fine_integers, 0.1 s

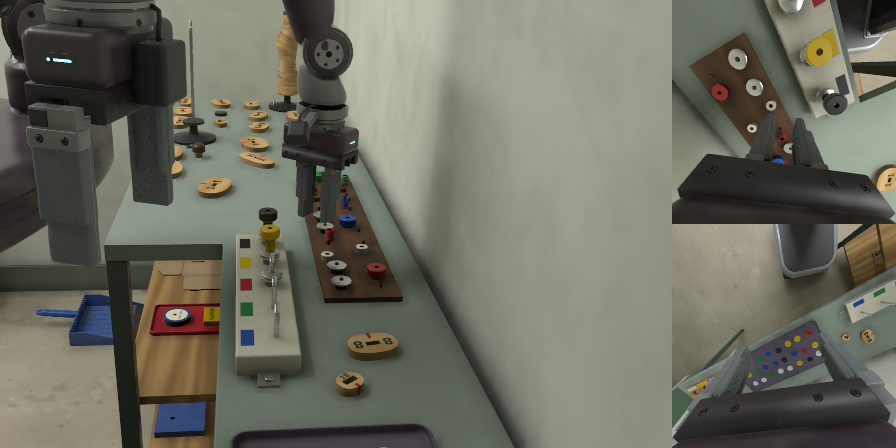R 353 -215 264, 0 0 -100, 0 100 0, 94. L 380 286 79, -1 -1 -100, -95 30 0, 26. Base. Camera 572 -602 442, -17 91 -39, 98 20 5
35300,-21539,26423,1,-31400,-24,9400,37968,28618,7903,18516,-25189,101,2633,0,0,0

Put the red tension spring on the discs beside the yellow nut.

35313,-21510,26421,1,-31387,-11,9400,38642,32412,6286,21899,-22420,-44,2632,-18,-1,0
